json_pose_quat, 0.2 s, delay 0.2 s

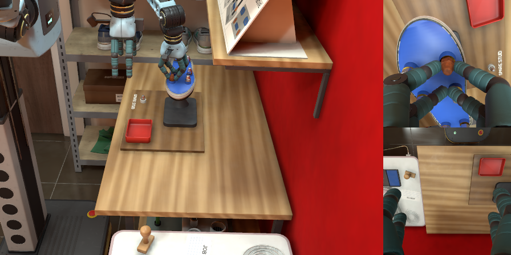R 360 -200 418, 0 0 -100, 0 100 0, 112, tips 19 -66 131, 19 66 131, -19 66 131, -19 -66 131. L 495 88 236, 4 12 -99, -95 33 0, 12, tips 18 14 131, 19 -14 131, -19 -6 128, -19 8 128. Base. Camera 495 -1264 940, 4 82 -57, 100 -2 5
{"right": {"position": [0.360, -0.200, 0.418], "rotation": [0.001, 0.000, -1.000, -0.001], "gripper": 0.112, "thumb": [0.019, -0.066, 0.131], "index": [0.019, 0.066, 0.131], "middle": [-0.019, 0.066, 0.131], "ring": [-0.019, -0.066, 0.131]}, "left": {"position": [0.495, 0.088, 0.236], "rotation": [0.054, -0.580, 0.812, 0.037], "gripper": 0.012, "thumb": [0.018, 0.014, 0.131], "index": [0.019, -0.014, 0.131], "middle": [-0.019, -0.006, 0.128], "ring": [-0.019, 0.008, 0.128]}, "base": [0.000, 0.000, 0.000]}

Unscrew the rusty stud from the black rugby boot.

{"right": {"rotation": [0.000, 0.000, -1.000, -0.001]}, "left": {"position": [0.478, 0.085, 0.237], "rotation": [0.029, -0.900, 0.431, 0.062], "gripper": 0.000, "thumb": [0.018, 0.005, 0.127], "index": [0.019, 0.001, 0.125], "middle": [-0.019, 0.000, 0.125], "ring": [-0.019, 0.001, 0.125]}}
